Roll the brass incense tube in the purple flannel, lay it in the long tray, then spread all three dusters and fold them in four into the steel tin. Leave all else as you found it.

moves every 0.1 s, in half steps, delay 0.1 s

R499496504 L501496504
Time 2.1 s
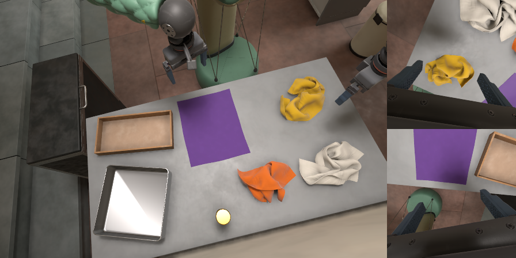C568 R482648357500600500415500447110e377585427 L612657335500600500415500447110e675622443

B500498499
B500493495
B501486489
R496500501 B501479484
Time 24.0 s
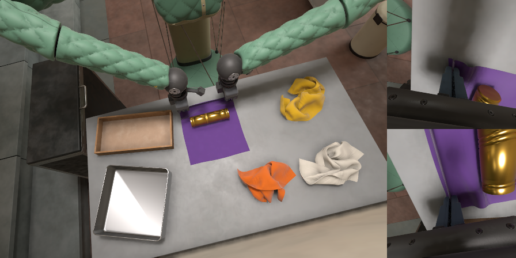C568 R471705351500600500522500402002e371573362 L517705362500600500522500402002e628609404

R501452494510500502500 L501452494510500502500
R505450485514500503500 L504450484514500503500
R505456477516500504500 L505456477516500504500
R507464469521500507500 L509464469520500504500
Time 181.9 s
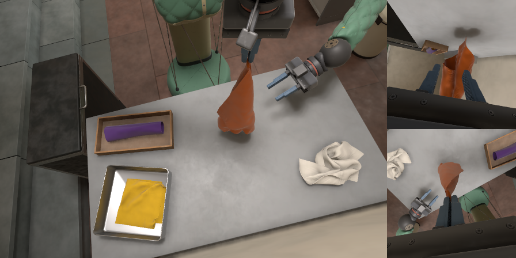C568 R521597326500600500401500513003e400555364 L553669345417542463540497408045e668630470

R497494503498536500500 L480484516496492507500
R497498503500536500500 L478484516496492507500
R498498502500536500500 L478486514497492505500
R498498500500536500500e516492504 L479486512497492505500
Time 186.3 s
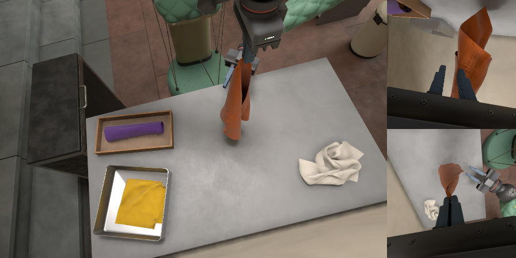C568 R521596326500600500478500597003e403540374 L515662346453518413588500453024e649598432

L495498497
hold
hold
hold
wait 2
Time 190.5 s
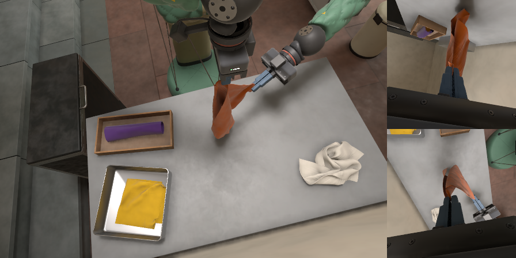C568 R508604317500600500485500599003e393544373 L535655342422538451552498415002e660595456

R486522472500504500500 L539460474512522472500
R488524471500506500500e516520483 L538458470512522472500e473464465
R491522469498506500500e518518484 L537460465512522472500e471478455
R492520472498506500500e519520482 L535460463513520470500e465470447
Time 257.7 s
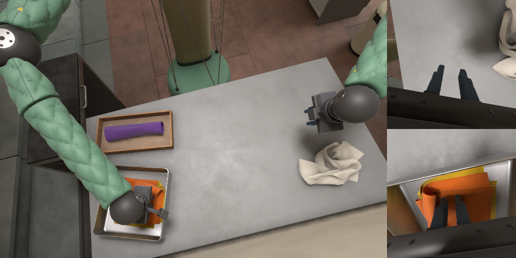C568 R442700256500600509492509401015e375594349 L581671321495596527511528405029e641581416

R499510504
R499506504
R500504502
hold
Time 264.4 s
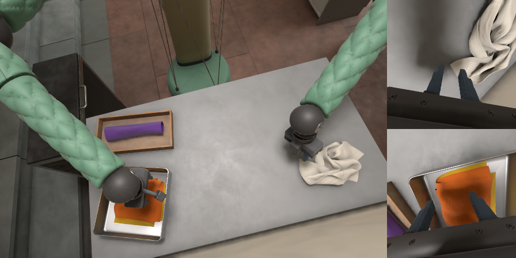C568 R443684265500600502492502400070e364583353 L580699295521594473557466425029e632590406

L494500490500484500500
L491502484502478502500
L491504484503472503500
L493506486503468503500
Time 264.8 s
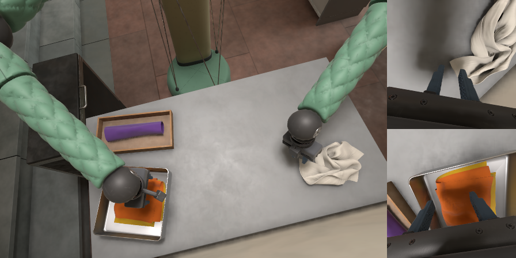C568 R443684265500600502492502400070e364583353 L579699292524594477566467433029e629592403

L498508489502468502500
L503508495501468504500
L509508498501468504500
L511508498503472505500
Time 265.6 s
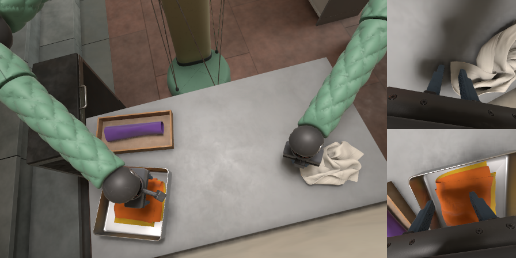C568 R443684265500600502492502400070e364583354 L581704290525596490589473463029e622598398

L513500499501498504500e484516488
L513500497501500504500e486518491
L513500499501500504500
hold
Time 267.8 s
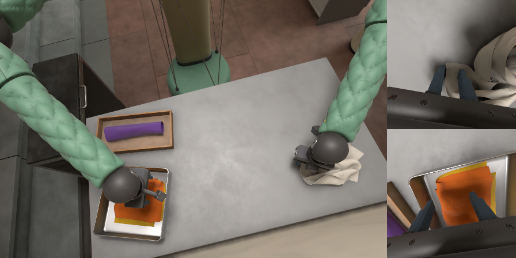C568 R443684265500600502492502400070e363583354 L584706288504600499593496464026e625603400

L499498504500500500496
hold
L502500502500500500496
hold
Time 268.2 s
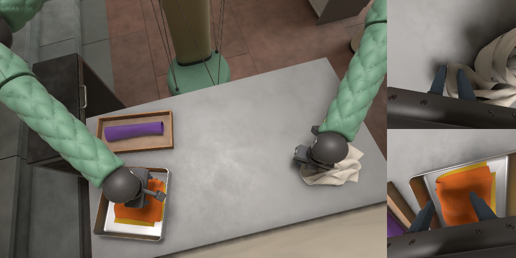C568 R443684265500600502492502400070e364583354 L583706289504600499593496464019e625603401

L503498503500500500496
L504500501
L506500501500500498496
L506498501
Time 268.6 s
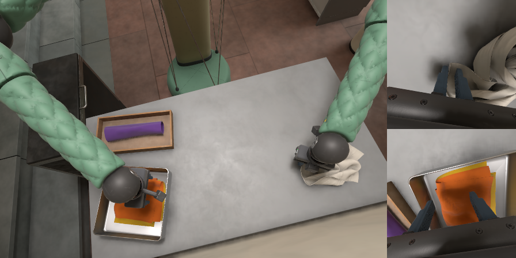C568 R443684265500600502492502400070e364583353 L584706288504600499593496464012e625604400

L506500499498500498494
L506500499498500498494
L506500501498500498500
L508500502498500498500
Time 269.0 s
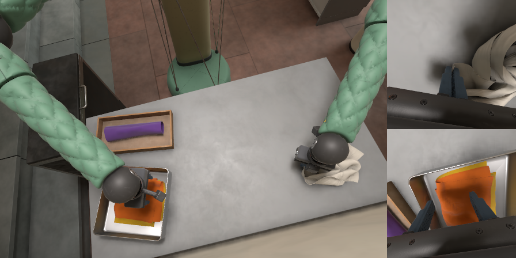C568 R443684265500600502492502400070e364583353 L585706288506600498593494464003e624603400

L508500502499500496500
L508500502497500495500
L506500499497500495500
L506500501499500496500
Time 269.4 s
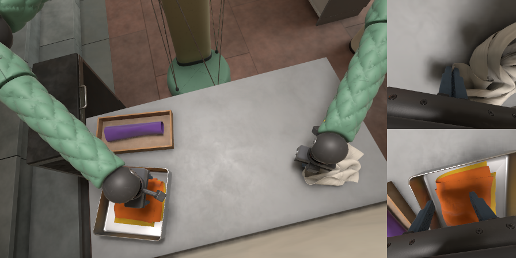C568 R443684265500600502492502400070e364583353 L586706288508600497593491464003e625603400

hold
hold
L499482504502500502500
L499462504503500507500
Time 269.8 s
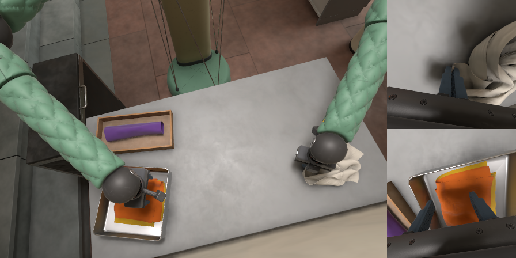C568 R443684265500600502492502400070e364583353 L586706288510599497593490463002e624602400

L497438505503500513495
L494422507505500515500
L494414507504506509500
L497414505501510504500e494472490
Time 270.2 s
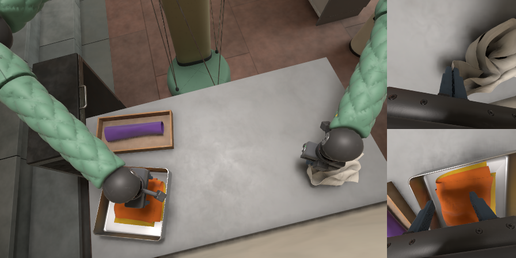C568 R443684265500600502492502400070e363583354 L585693288501600500593499463002e627599402

Re525508489 L496418507500514502500
L496418507500514500500
L494418509502514500500
L494418509502514500500
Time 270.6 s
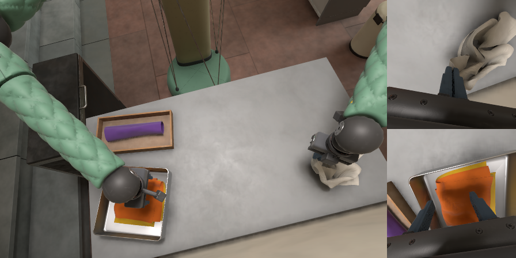C568 R443684265500600502492502400070e364582353 L584677289501600500589499454002e630590404

L494416509500514500500
L492418508500514500500
L491418510500514500500
L487420511500516500500
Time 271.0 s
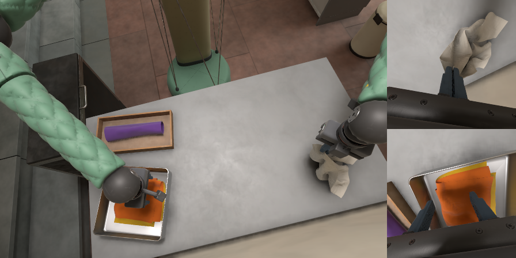C568 R443684265500600502492502400070e364582353 L583660291501600500584499445002e632582407

L485420511500518500500
L485422513502518500500
L482420514500518500500e484468488
L480420514500518500500e484468490
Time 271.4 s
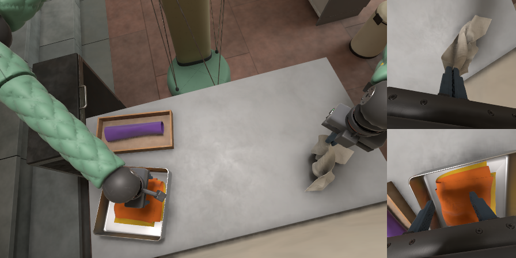C568 R443684265500600502492502400070e364582353 L580644293501600500576500435002e633575408

L478418516500518500500
L478420517502520500500
L478422516500518500500
L476424515500518500500
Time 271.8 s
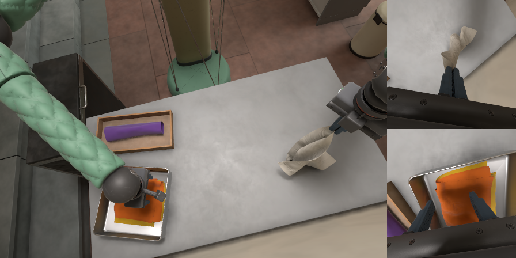C568 R443684265500600502492502400070e364582353 L575627296501600500566500425002e633567410

L475424519500518500500
L473426519500518500500
L473424520500518500500
L470426522502518500500e477474485
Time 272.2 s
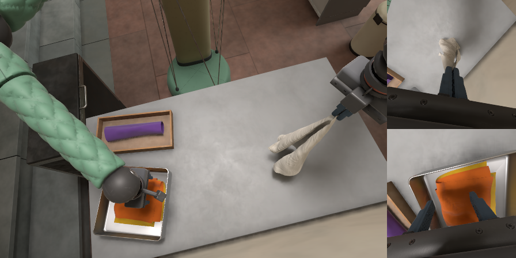C568 R443684265500600502492502400070e364582353 L570612299501600500556499417002e632561411

L468428522502518500500e475472484
L466428523500518500500
L468434524500516500500
L473444520500514500500
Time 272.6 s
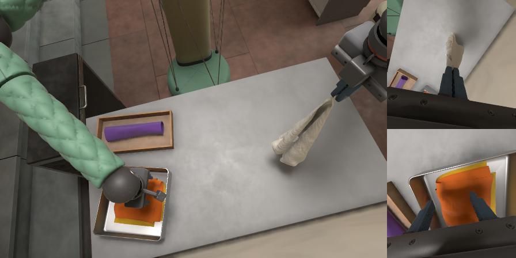C568 R443684265500600502492502400070e364582353 L563597303501600500545500411002e630554411

L480460516500510500500
L487470511500508502500
L494482507
hold
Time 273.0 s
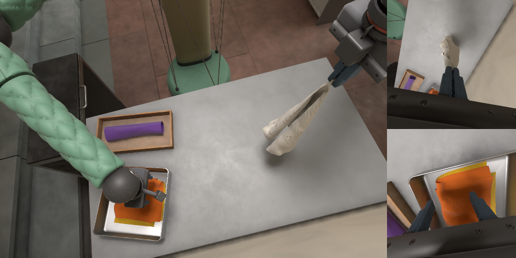C568 R443684265500600502492502400070e364582353 L559590305501600500539500408002e629550411

L501498504
hold
hold
hold
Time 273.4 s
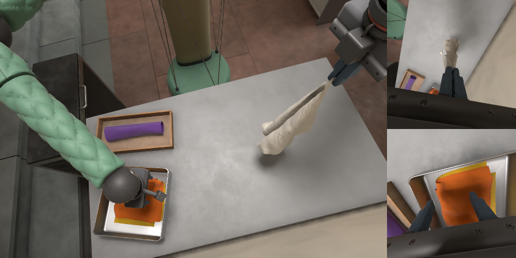C568 R443684265500600502492502400070e364582353 L559590305500600500539500408002e629550411

hold
hold
hold
hold
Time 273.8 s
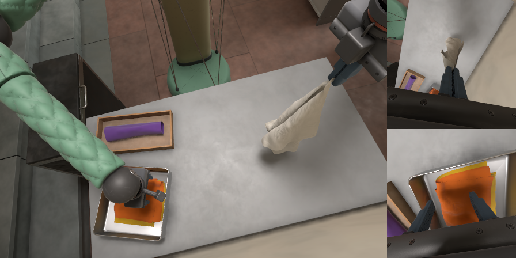C568 R443684265500600502492502400070e364582353 L559590306500600500539500408002e629550411

hold
hold
hold
hold
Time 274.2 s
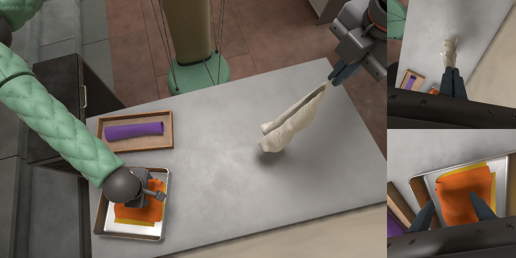C568 R443684265500600502492502400070e364582353 L559590306500600500539500408002e629550411

hold
hold
hold
hold
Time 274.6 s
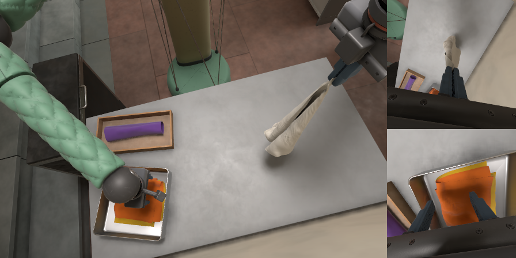C568 R443684265500600502492502400070e364582353 L559590306500600500539500408002e629550411

hold
hold
hold
hold
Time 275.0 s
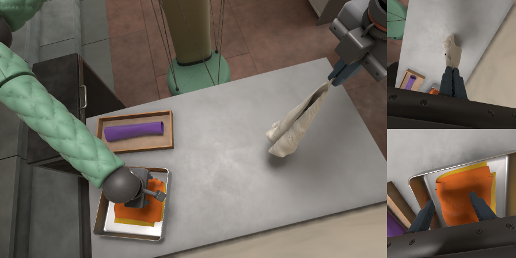C568 R443684265500600502492502400070e364582353 L559590306500600500539500408002e629550411

hold
hold
hold
hold
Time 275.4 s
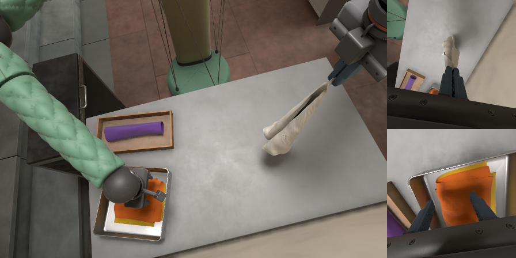C568 R443684265500600502492502400070e364582353 L559590306500600500539500408002e629550411

hold
hold
hold
hold
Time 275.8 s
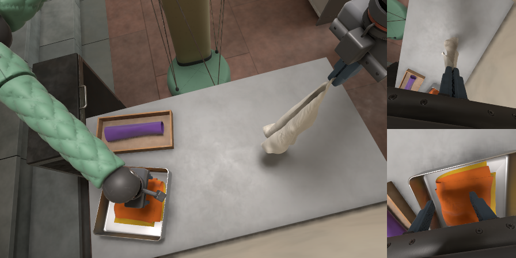C568 R443684265500600502492502400070e364582353 L559590306500600500539500408002e629550411

hold
hold
hold
hold
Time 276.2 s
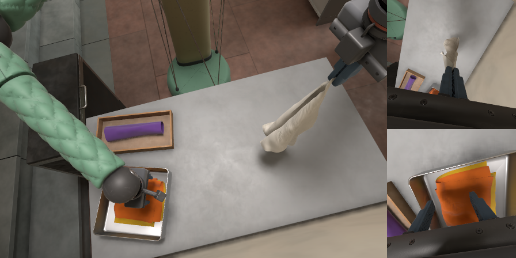C568 R443684265500600502492502400070e364582353 L559590306500600500539500408002e629550411

hold
hold
hold
hold
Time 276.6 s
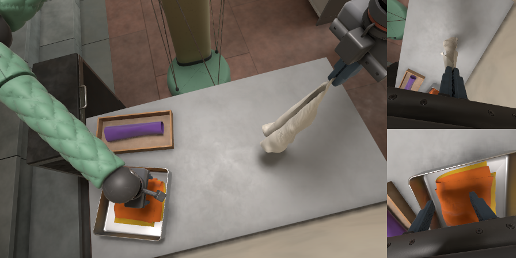C568 R443684265500600502492502400070e364582353 L559590306500600500539500408002e629550411

hold
hold
hold
hold
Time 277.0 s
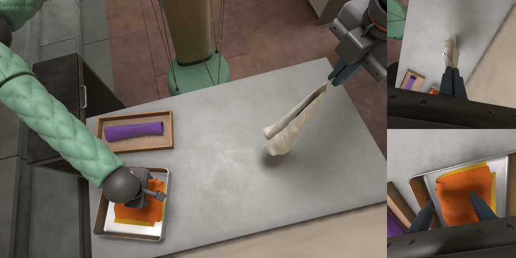C568 R443684265500600502492502400070e364582353 L559590306500600500539500408002e629550411

hold
hold
hold
hold
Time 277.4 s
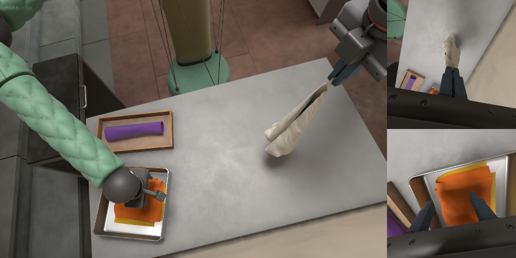C568 R443684265500600502492502400070e364582353 L559590306500600500539500408002e629550411

hold
hold
hold
hold
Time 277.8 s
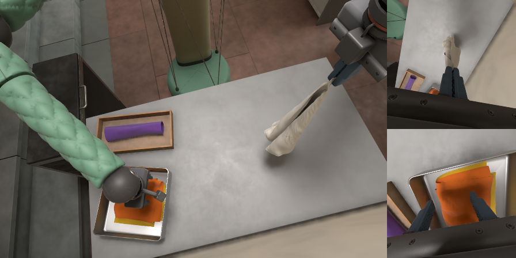C568 R443684265500600502492502400070e364582353 L559590306500600500539500408002e629550411

hold
hold
hold
hold
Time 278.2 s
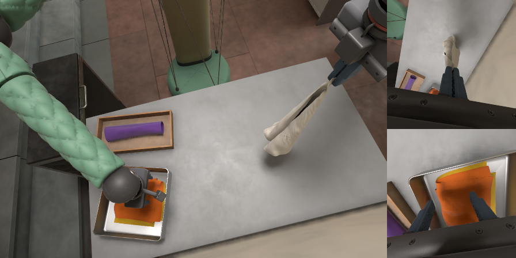C568 R443684265500600502492502400070e364582353 L559590306500600500539500408002e629550411

hold
hold
hold
hold
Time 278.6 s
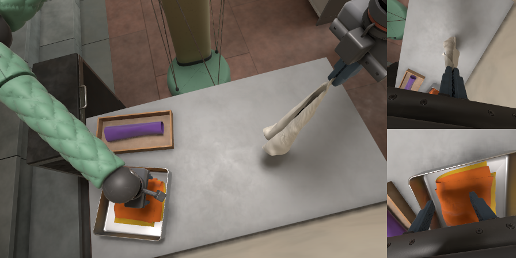C568 R443684265500600502492502400070e364582353 L559590306500600500539500408002e629550411

hold
hold
hold
hold
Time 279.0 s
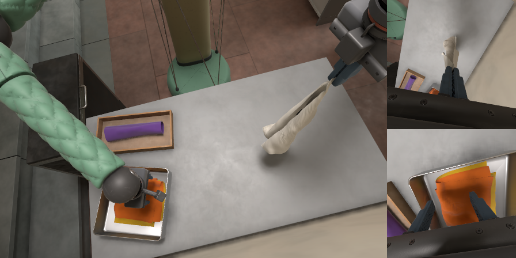C568 R443684265500600502492502400070e364582353 L559590306500600500539500408002e629550411

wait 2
R511484507497500493500 L502496502500494500500
R524472510497500485495 L502496502500486500500
R538460515497500479500 L501496504500478500500
R545454518497502475493 L501496504500472500500
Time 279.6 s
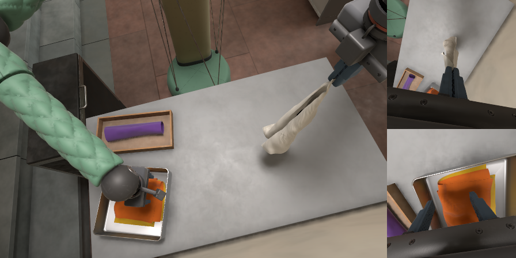C568 R445682266505600501492502400069e362582354 L559590305500600500543500410002e629550411

R550450522496502472500 L501498504500470500500
R552452522496500470497e488514506 L502498502500470500500
R554458523496500470500e493516503 L502496502498470500500
R557460521496502470497e498520500 L502496502498468500500
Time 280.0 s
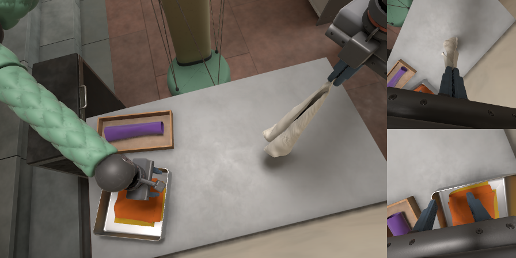C568 R455673270524597499492501400059e356583357 L559590306501600501561500421002e629549411

R554466523498502471500e500528498 L502496502500468500500
R556468523496500470497e498532500 L502498502500470500500e485500486
R558474523497500469500e498540500 L502496502500470500500
R560476526497500467500e498544502 L501496504500470500500
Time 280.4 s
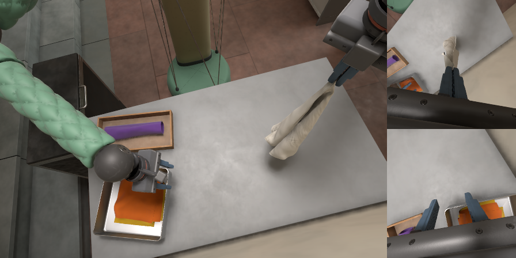C568 R467666274544590496491500400053e352585359 L559590305501600500577500436002e628548412

R560478526497500467500e502548498 L501498504500470500500
R564478527496500464496e502552500 L501498504498468500500
R564478527495500466500e509556496 L502498502498470500500
R566480527498500465500e508560500 L502496502500470500500
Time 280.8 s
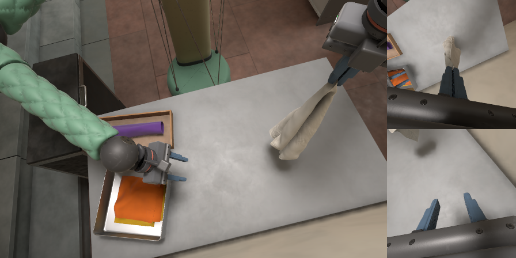C568 R480662278564576494491500400049e348593361 L559590306501600500589499455002e628546412

R566486527498500465500e513572499 L501500504500470500500
R564482527495500466495e517570498 L502492502500470502500
R565488529495500466500e518582500 L501498504500468502500
R562488524497500467500e525586499 L502496502500470500500
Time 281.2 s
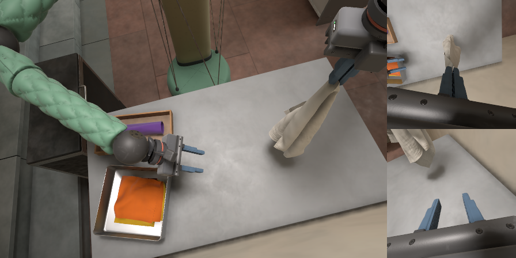C568 R493659284581558493491500400044e348603362 L559590306501600500597499476002e628545412

R564492527497500467500e531594501 L502498502500470500500
R564492525495500466497e534602506 L502498502500470500500
R556494523497500469500e537604508 L501498504498472500500
R549498519498500473500e539602511 L501496504498476500500
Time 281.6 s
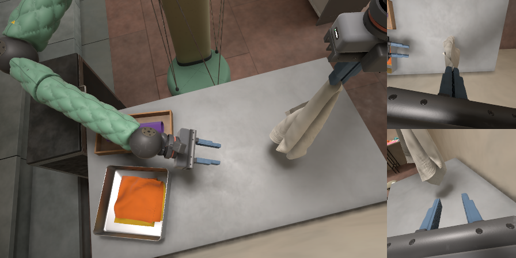C568 R506657288592537492491500400041e351619364 L559590305500600501600500498002e627544413

R536496514499500479500e537582508 L501496504500482500500
R524498512499500485500 L502496502500488500500
R515496507498500491500 L500496502500494500500
hold
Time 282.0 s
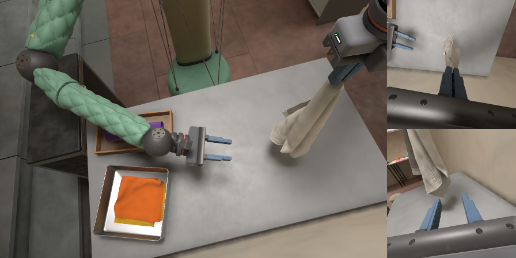C568 R514657291597522491491501400041e356634366 L559590305501600500599499512002e627543413

hold
hold
hold
hold
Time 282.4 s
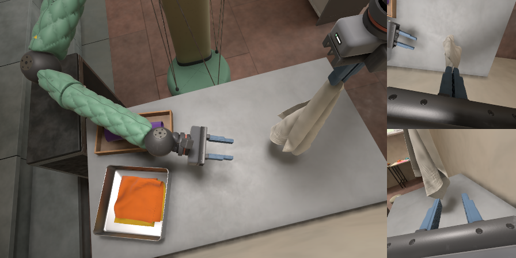C568 R515657291597521491491500400041e356636366 L559589305501600500599499513002e627543413

R502496502 L501498504500498500500
hold
hold
hold
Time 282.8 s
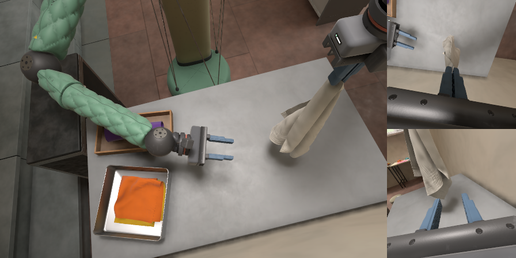C568 R515657291597521491491500400041e356636366 L559590306501600500599499514002e627543413

hold
hold
hold
hold
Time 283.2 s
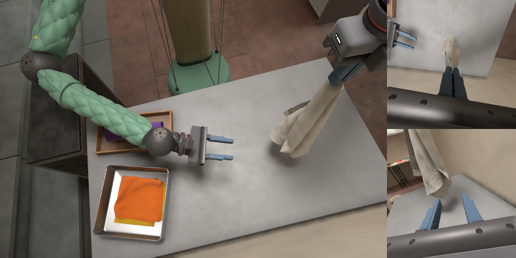C568 R515657291597521491491500400041e356636366 L559590306501600500599499514002e627543413

hold
hold
hold
hold
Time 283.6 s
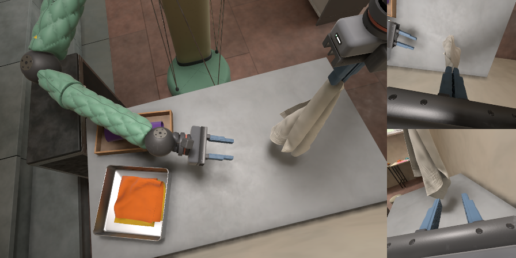C568 R515657291597521491491500400041e356636366 L559590306501600500599499514002e627543413

hold
hold
hold
hold
